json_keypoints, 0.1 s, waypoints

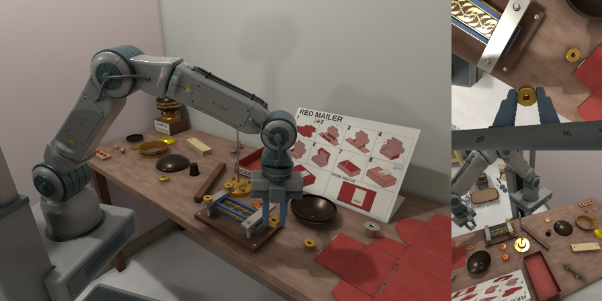R 95 -583 110, 0 1 -100, 24 -97 -1, 27. Base. Camera -451 -653 528, 87 29 -40, 31 -95 -3
{"arm": {"points": [95.1, -583.5, 229.7, 89.3, -560.0, 109.9, 100.3, -605.2, 109.5]}, "base": [0.0, 0.0, 0.000]}

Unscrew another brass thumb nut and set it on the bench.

{"arm": {"points": [76.7, -625.2, 218.2, 80.1, -615.0, 98.2, 71.8, -633.8, 98.1]}}
